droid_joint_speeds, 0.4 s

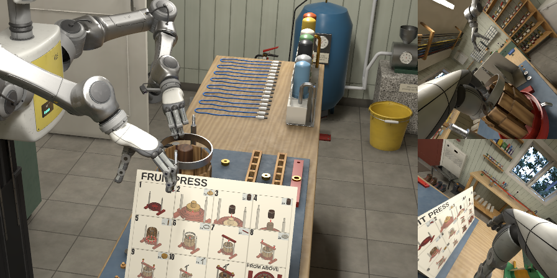R joints -6 134 -4 129 85 -29 57, 536 -425 362, 0 0 -100, 100 0 0, 104, tips 9 -10 133, 25 112 135, 7 113 135, -11 113 131. L joints 70 73 -94 137 6 -20 58, 498 66 235, 32 -29 -90, -24 90 -38, 0, tips 18 -47 132, 23 -62 133, 4 -60 132, -11 -44 72. Torso joints 833. Base. Camera 898 -1660 1110, -15 88 -45, 98 18 2

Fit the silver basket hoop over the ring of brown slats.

[0.00, 0.00, 0.00, 0.00, 0.00, 0.00, 0.00, 0.00, 0.000, 0.000, 0.000, 0.000, 0.000, 0.000, 0.000, 0.000, 0.000, 0.000, 0.000, 0.000, -0.07, -0.02, 0.02, -0.02, -0.05, 0.00, -0.01, 1.00, 0.000, 0.000, 0.000, 0.000, 0.000, 0.000, 0.000, 0.000, 0.000, 0.000, 0.000, 0.000, 0.000, 0.000, 0.000, 0.000]
